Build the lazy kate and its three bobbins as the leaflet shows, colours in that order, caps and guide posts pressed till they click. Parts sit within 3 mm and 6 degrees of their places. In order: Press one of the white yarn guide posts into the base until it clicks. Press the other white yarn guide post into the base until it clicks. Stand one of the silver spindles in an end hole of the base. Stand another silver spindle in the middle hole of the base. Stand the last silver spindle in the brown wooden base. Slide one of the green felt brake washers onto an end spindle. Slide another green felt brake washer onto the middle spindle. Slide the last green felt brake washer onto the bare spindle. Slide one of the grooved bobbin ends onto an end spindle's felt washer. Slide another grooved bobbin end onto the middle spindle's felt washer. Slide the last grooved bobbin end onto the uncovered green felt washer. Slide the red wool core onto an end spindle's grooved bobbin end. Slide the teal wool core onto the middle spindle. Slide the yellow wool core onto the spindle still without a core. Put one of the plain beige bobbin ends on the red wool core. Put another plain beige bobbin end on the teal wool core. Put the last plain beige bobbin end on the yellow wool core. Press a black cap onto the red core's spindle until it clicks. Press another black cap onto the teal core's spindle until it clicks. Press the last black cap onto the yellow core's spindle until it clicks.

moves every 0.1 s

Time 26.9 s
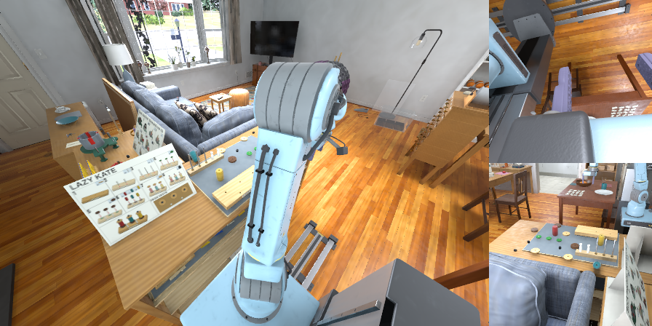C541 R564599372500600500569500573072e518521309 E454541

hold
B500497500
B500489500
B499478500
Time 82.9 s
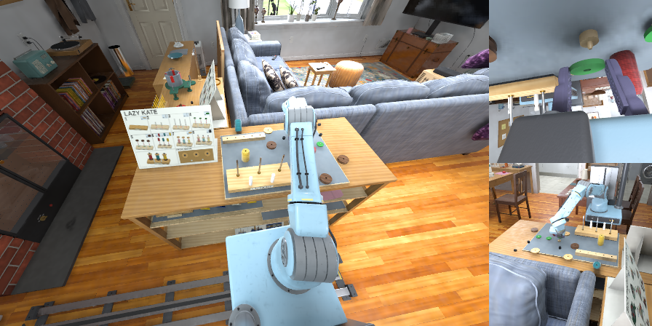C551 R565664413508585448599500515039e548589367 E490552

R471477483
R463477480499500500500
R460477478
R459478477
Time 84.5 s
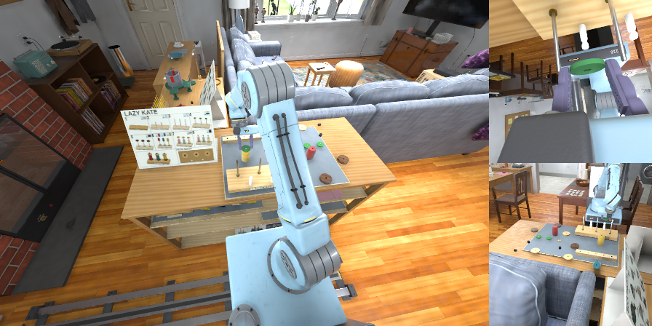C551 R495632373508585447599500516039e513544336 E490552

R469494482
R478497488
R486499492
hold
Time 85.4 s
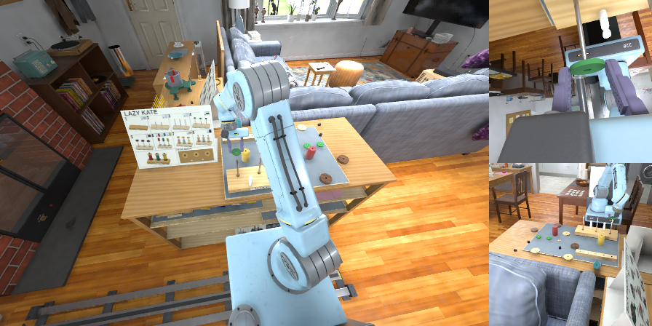C551 R486631368508584447599500515039e509542332 E490552

R502505484501500498500
R502507483
R502509488500500499500
R501510495
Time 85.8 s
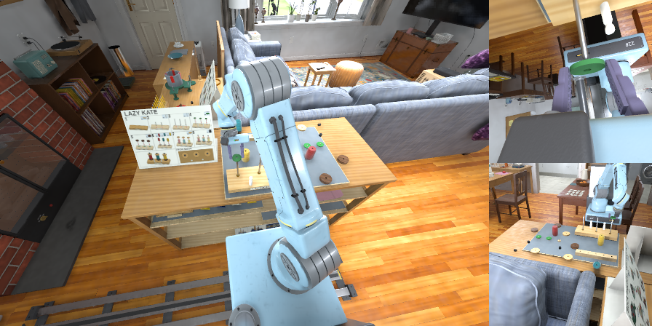C551 R487634362510585448599498515039e508540329 E490552

R500510499
R500510500
R500515500
R500522500
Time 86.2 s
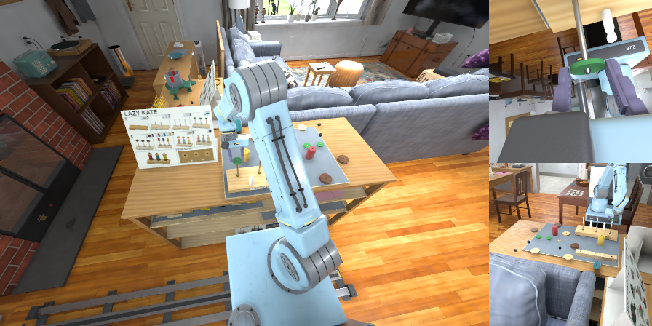C551 R487639361510585448599498515039e507543331 E490552

R500530500
R500535500
R500537500
R500536500
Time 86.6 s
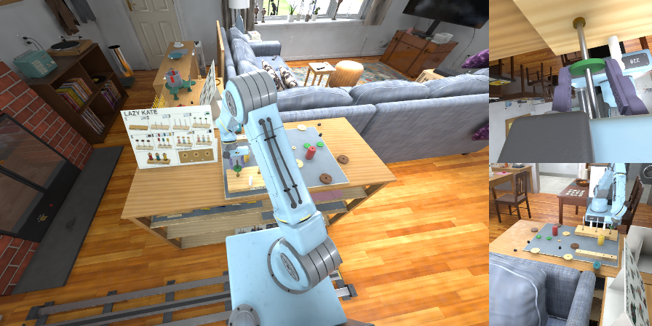C551 R487654361510584447599498515039e504550338 E490552

R500530501
R500523501
R500515500
R500509500
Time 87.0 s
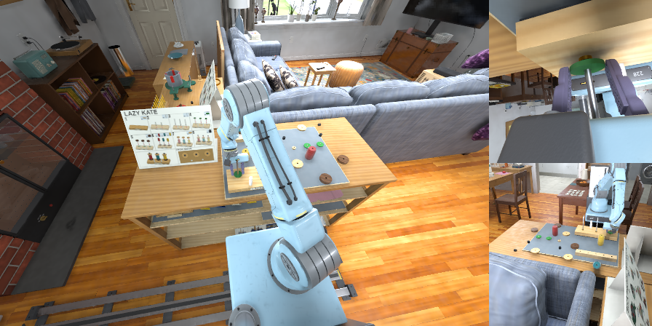C551 R487664361510584447599498515039e501556342 E490552

R500504500
hold
hold
hold
R500501500500500500514
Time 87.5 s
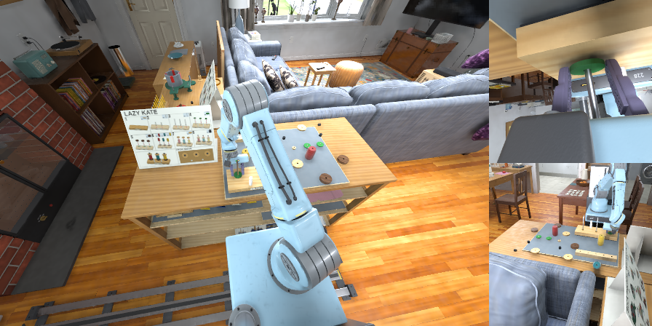C551 R487665361510585448599498515039e501557342 E490552

R500501500500500500511
hold
hold
R500498501
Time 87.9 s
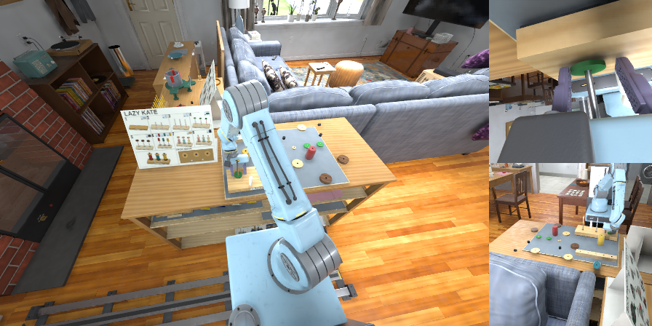C551 R487665361510585448599498515050e501557342 E490552

R498494503
R501489508
R508484515500499500500
R521482520500498500505
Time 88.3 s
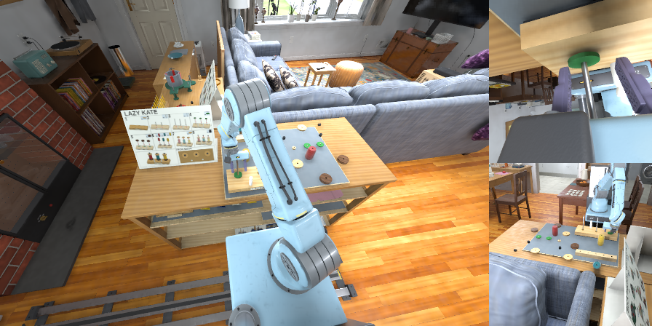C551 R488661365511585448599498516050e503556342 E490552

R533484524500497500500
R541487525500497500500
R544491525500496501500
R545493524500495501500
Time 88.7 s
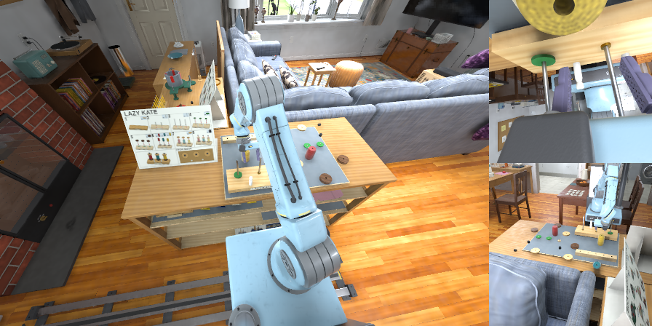C551 R505655375513585448598498521055e512554345 E490552

R546494524500495500500
R546495523500495500500
R546496523500495500500
R546497523500495500500e518509511
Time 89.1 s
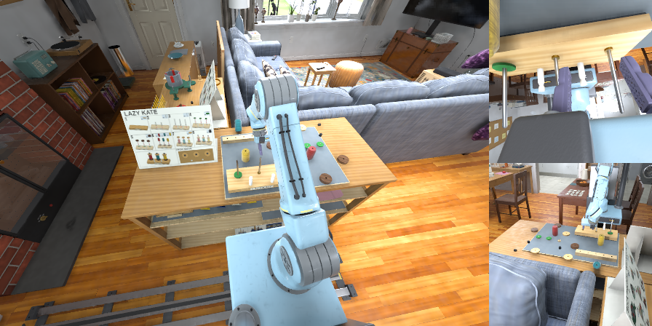C551 R525653386516585450596499528055e522556350 E490552

R546498522500495500500
R547500522500495500500
R548501523500495500500
R547501523500495500500
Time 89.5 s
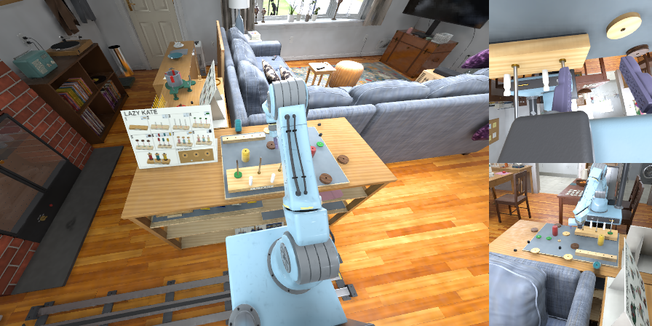C551 R545652396520585451594499535055e531561355 E490552

R546502522500495500500
R546504521500495500500
R547506522500495500500
R546509522500495500500
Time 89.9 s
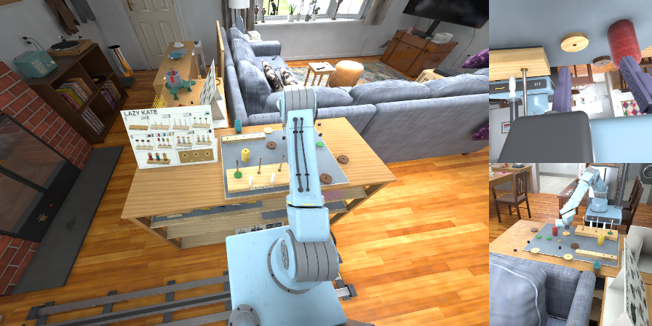C551 R565654405523585452591499542055e541570360 E490552

R547511522500496500500
R542513520500496500500
R535515517
R525515512501498500500
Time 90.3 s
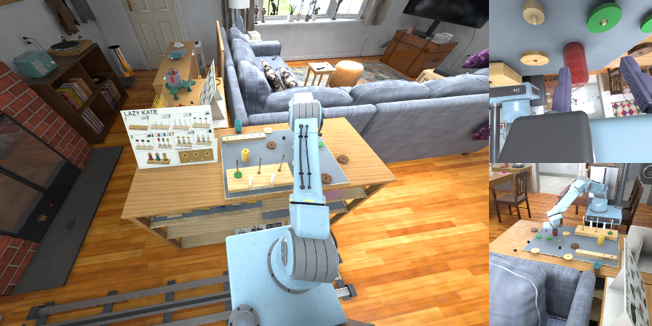C551 R583659414525584453588500547055e551584365 E490552

R515512508
R508507504
R502503502500500500500
hold
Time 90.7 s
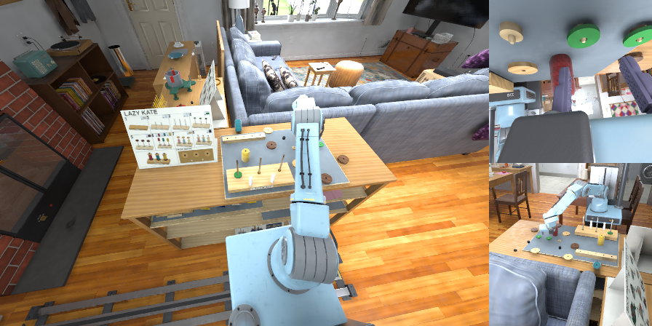C551 R588663416526585454588500548055e554590367 E490552

hold
R500503499
R500507499
R500512500
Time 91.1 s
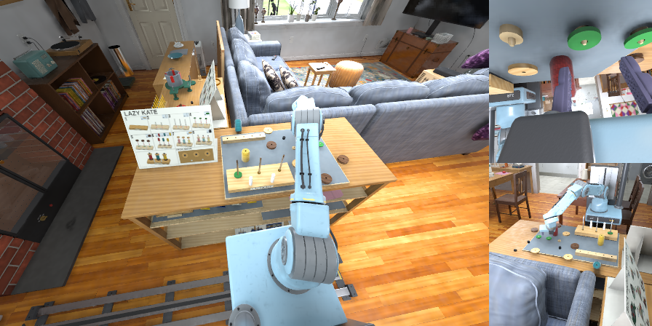C551 R588664416526585454588500548055e555590367 E490552

R500514500
R500514500
R500513500
R500511500
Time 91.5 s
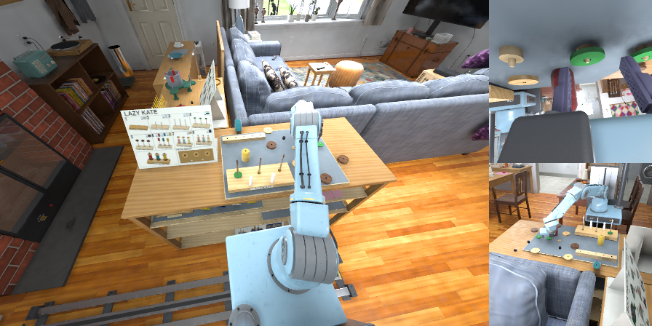C551 R588670416526585453588500548055e555594368 E490552

R500507500
R500504500
R501502501
hold
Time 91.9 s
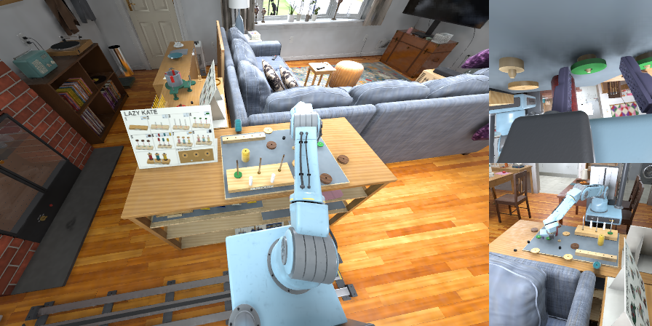C551 R588672416526585454588500548055e555596368 E490552

R501500500
R500500500500500500475
hold
hold
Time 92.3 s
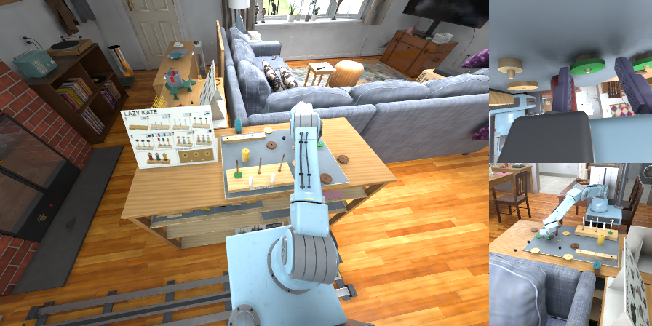C551 R588672416526585454588500548044e555596368 E490552

hold
hold
hold
R500499500
R500495500
